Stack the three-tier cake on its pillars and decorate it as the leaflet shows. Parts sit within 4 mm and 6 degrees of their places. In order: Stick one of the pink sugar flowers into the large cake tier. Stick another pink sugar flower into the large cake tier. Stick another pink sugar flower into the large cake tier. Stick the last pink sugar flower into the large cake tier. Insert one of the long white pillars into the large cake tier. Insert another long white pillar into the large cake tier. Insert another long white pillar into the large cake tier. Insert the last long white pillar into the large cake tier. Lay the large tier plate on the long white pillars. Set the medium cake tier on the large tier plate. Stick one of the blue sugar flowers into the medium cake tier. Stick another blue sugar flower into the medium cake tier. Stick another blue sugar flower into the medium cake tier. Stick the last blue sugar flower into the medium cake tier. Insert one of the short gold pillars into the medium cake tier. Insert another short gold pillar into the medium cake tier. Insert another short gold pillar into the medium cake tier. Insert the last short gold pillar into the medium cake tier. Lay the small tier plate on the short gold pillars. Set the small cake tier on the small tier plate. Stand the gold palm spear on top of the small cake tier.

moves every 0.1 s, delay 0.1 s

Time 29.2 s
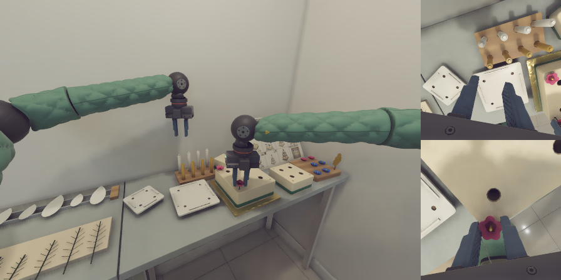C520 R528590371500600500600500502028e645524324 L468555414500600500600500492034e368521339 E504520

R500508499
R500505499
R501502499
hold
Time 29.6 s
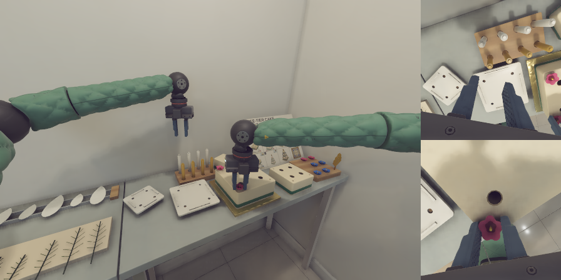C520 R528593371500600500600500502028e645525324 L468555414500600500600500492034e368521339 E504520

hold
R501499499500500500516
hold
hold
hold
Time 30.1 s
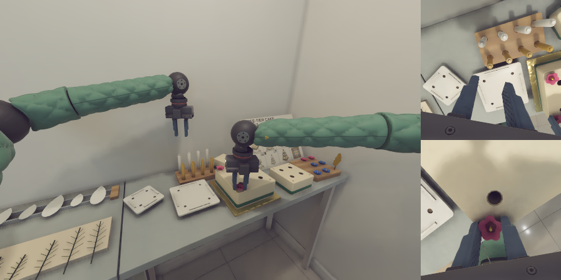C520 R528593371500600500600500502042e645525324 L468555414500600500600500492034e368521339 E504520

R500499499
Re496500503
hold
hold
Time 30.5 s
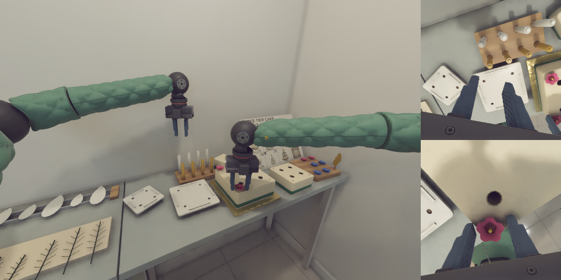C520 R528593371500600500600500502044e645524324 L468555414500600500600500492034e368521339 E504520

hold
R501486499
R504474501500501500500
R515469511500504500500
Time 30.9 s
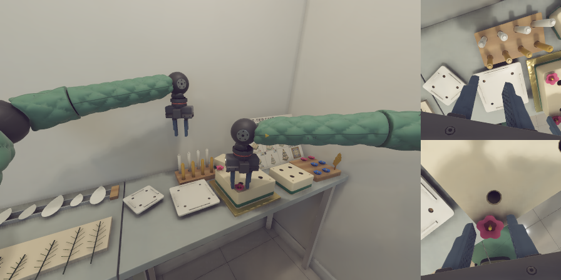C520 R529589371500600500600500501044e645522323 L468555414500600500600500492034e368521339 E504520

R529473521500508500500e510497490
R541482530500511500500e514501488
R546493533500512500500e515506489
R548501535500512500500e514511491
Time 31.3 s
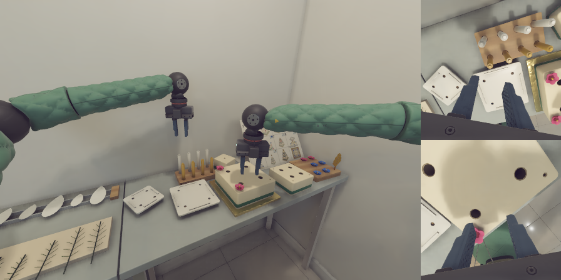C520 R543581383500600500599500488044e651522317 L468555414500600500600500492034e368521339 E504520

R547504534500512500500e512512493
R546505534500512500500e509511495
R546505534500512499500
R545506533501512499500
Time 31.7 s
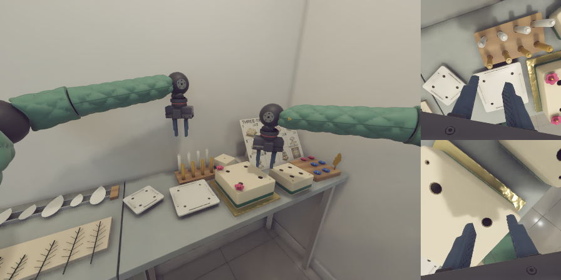C520 R562584397500600499596500471044e656525313 L468555414500600500600500492034e368521339 E504520

R546506534501512499500
R545506534501512500500
R545506534500512500500e498510506
R545506534500512500500e496507507
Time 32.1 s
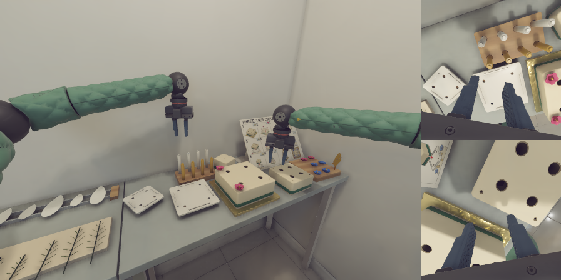C520 R581587412499600499589500455044e659529312 L468555414500600500600500492034e368521339 E504520

R544506534501512499500
R544506533501512499500
R545506534501512499500
R545505534501512500500
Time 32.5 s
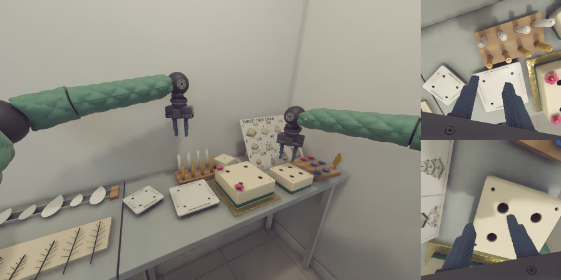C520 R600590427500600499580500440044e658532313 L468555414500600500600500492034e368521339 E504520

R544506534500512500500e485509518
R544506534500512499500e481508521
R543505534501512499500e479509523
R543506534501512499500
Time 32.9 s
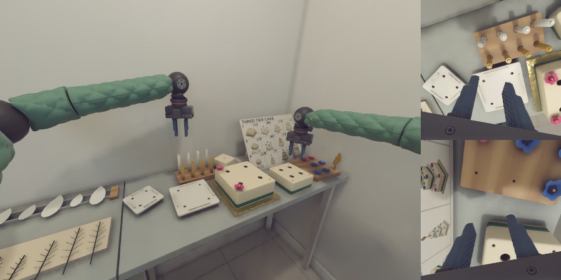C520 R619593441499600499568500427044e654534318 L468555414500600500600500492034e368521339 E504520

R543507533501512499500
R538510529501510499500
R533511525501509499500
R522512517501506500500
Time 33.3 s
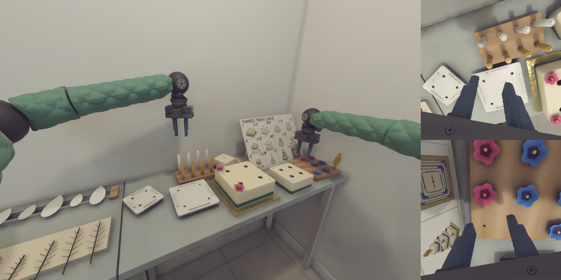C520 R635598453500600499556500417044e646539326 L468555414500600500600500492034e367521339 E504520

R512510510501504500500
R503506504
R499500501500500499500
hold
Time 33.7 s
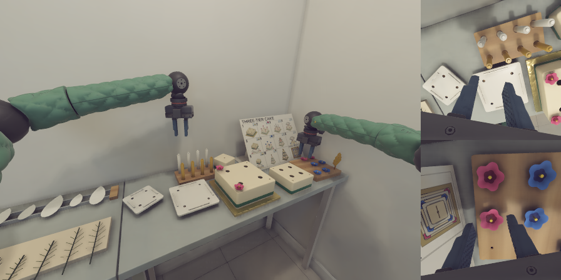C520 R639601456499600500553500415044e644541328 L468555414500600500600500492034e367521339 E504520

hold
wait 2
R499498498
R498498498
R498497498
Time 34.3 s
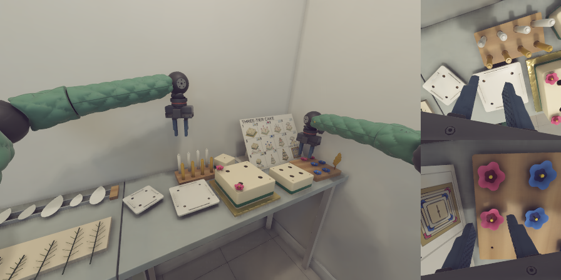C520 R639601456500600500554500416044e644541329 L468555414500600500600500492034e367521339 E504520

hold
hold
hold
R500506498
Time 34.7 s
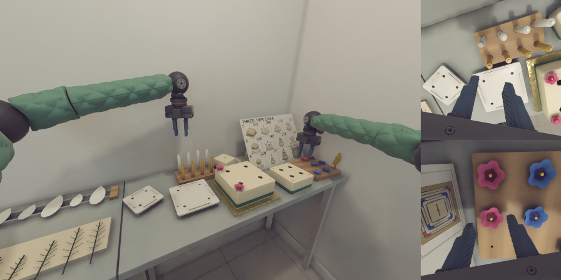C520 R638601456500600500554500416044e644541329 L468555414500600500600500492034e367521339 E504520

R500513498
R500515498
R499511499
R499506499
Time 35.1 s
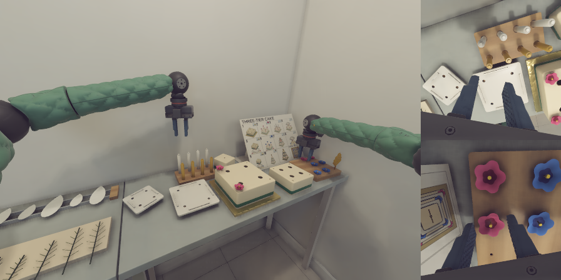C520 R639607456500600500553500415044e644544328 L468555414500600500600500492034e367521339 E504520

R499502499
R499500498
R499499498501500500481
hold
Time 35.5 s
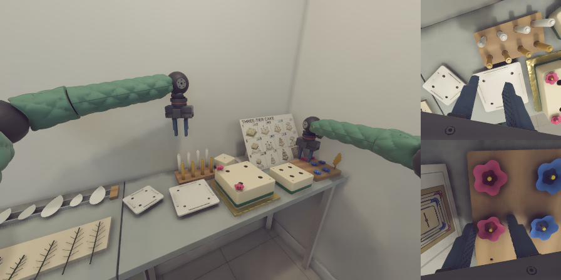C520 R639609456500600500553500415038e645544328 L468555414500600500600500492034e367521339 E504520

hold
hold
hold
hold
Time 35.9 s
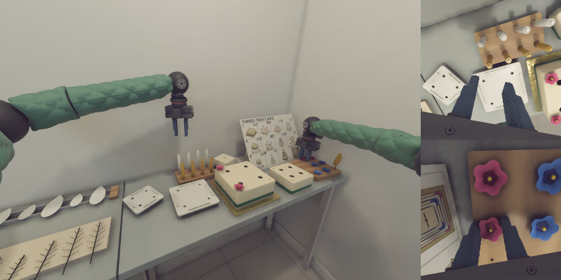C520 R639608456500600500553500415028e645544328 L468555414500600500600500492034e367521339 E504520

hold
hold
R499486499
R497472499
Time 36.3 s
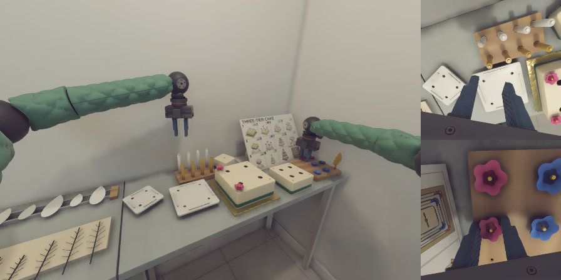C520 R639607456500600500553500416028e645544328 L468555414500600500600500492034e367521339 E504520

R492458496
R484453493500499500500e488482506
R471455488
R459465484
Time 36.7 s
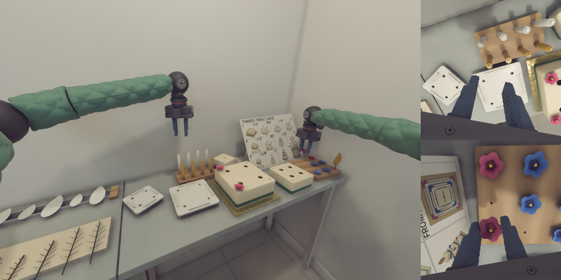C520 R633590454500600501554501416028e645535326 L468555414500600500600500492034e367521339 E504520

R450476481499499500500
R447483480499498500500
R447490480
R446493479500499500500e493495505
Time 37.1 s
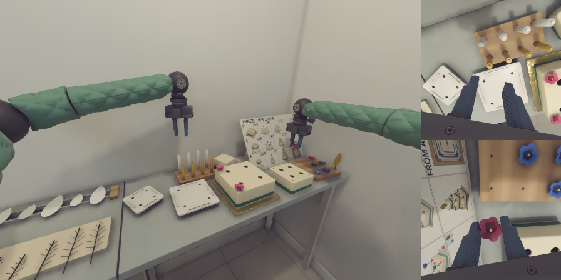C520 R612583446500600500556500417028e647530323 L468555414500600500600500492034e368521339 E504520

R446495479500499500500e491495506
R445495479e489496508
R446495479500499501500e487498511
R445494479500498501500e486498511
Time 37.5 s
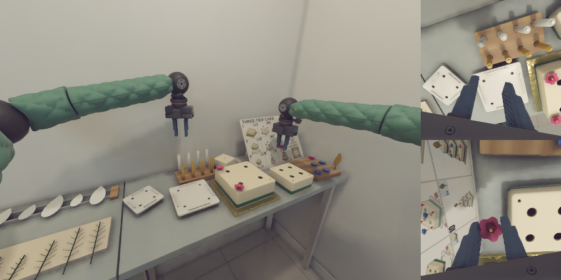C520 R589582438500600500557500418028e646526323 L468555414500600500600500492034e368521339 E504520

R446495480e483498513
R444495479e482499514
R446496480499499500500e480499515
R447498480499498500500e479498515
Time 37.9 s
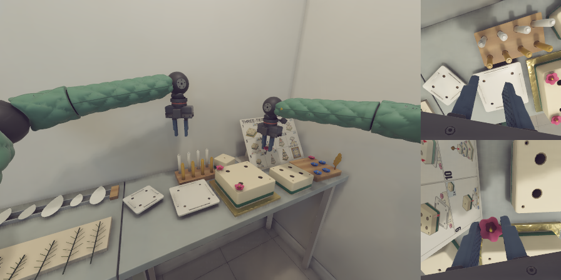C520 R567580430500600500558500419028e641523326 L468555414500600500600500492034e368521339 E504520

R451500481e479499515
R460502484500499501500e482501513
R471506488e485505512
R484508493
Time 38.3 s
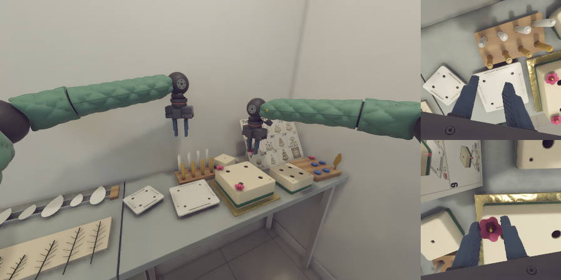C520 R550582423500600500560500420028e636521329 L468555414500600500600500492034e368521339 E504520

R494506496
hold
R501499499
hold
hold
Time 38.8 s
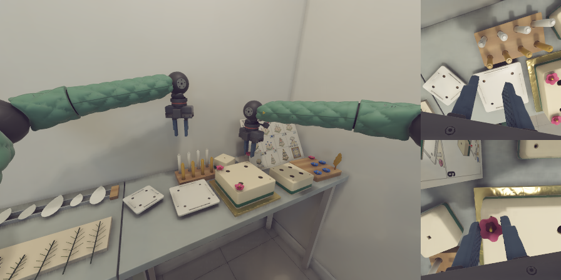C520 R548583423500600500560500420028e635522330 L468555414500600500600500492034e368521339 E504520

hold
R501499499
R502499499
hold
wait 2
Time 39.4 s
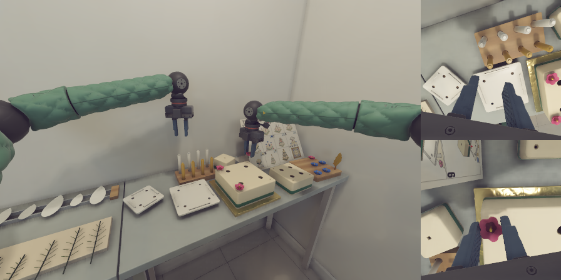C520 R548584423500600500560500420028e635522330 L468555414500600500600500492034e368521339 E504520

R498503498
R496507497
R495510496
R497509497
R499509498
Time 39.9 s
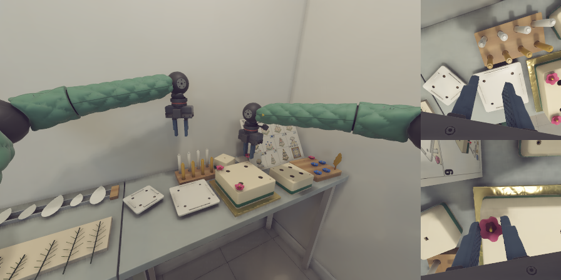C520 R547587422500600500560500420028e635524331 L468555414500600500600500492034e368521339 E504520

R500508499
R500508499
R500508499
R501507499
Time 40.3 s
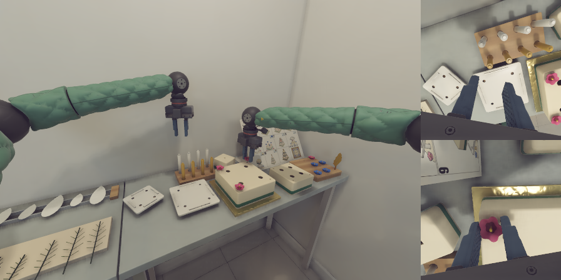C520 R546591422500600500560500420028e635526331 L468555414500600500600500492034e368521339 E504520

R501505499
hold
hold
R500499499
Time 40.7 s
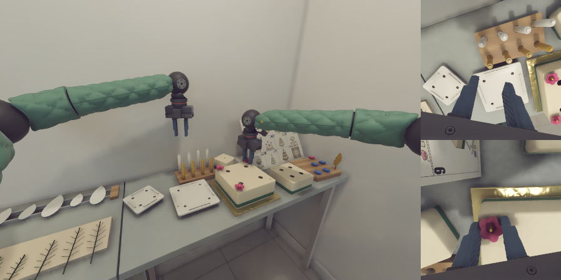C520 R546593422500600500560500420028e635526331 L468555414500600500600500492034e368521339 E504520

hold
R500499499500500500516
hold
hold
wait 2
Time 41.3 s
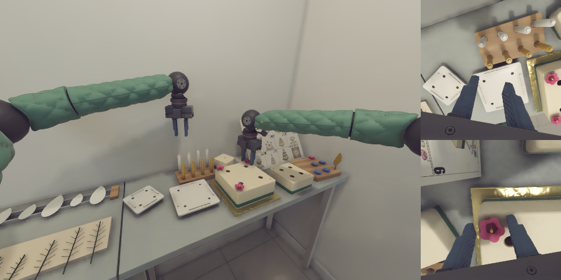C520 R546593422500600500560500420044e635526331 L468555414500600500600500492034e368521339 E504520

hold
R501487499
R504475500
R518469505501501499500e499491498
R533473511502503498500e503492495
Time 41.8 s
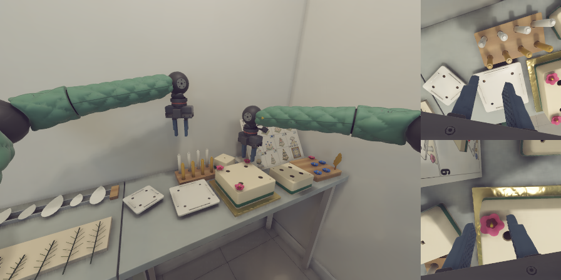C520 R549586423500600500560500420044e636523330 L468555414500600500600500492034e368521339 E504520

R546483515502505498500e507499495
R552493518501506498500e508505496
R554501519501506498500
R553505519502506498500
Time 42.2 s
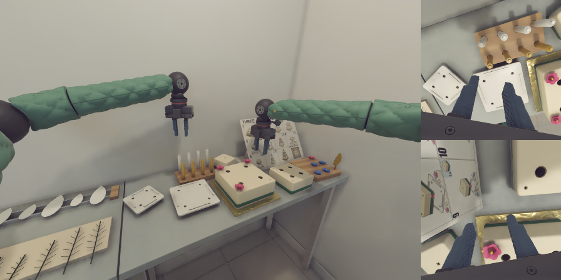C520 R569582431503600502553500415044e641523326 L468555414500600500600500492034e368521339 E504520

R554506519502506498500
R552506518501505497500
R552507518501505497500e500510503
R551507518501505497500e498510505
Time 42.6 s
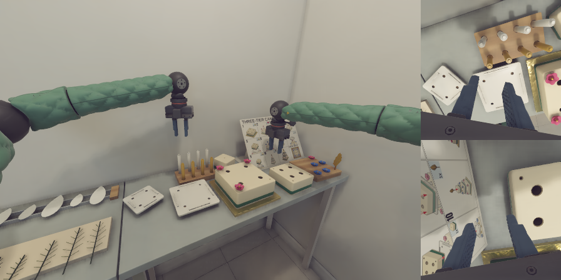C520 R591586439506600503546500411044e645526323 L468555414500600500600500492034e368521339 E504520

R552506518502506497500e498510505
R552507518502506497500
R552507518502506498500
R551507518501505498500
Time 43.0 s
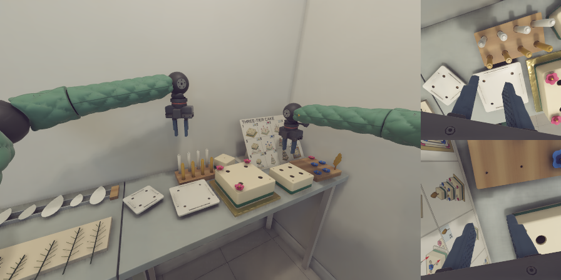C520 R613589447510599504539500408044e647529323 L468555414500600500600500492034e368521339 E504520

R552507518501505497500
R551507518501506497500
R551508518502506497500
R550509518502505497500
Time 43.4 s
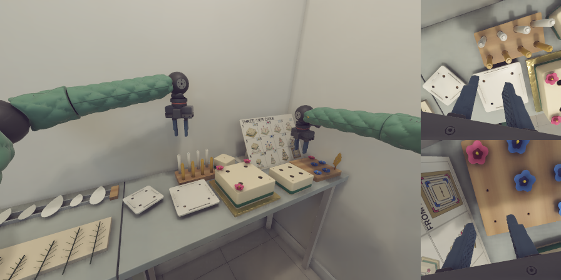C520 R635593455513599504531500405044e645534326 L468555414500600500600500492034e368521339 E504520

R544510516501504497500e476517522
R537511513501504498500
R524512508501503498500
R514511504
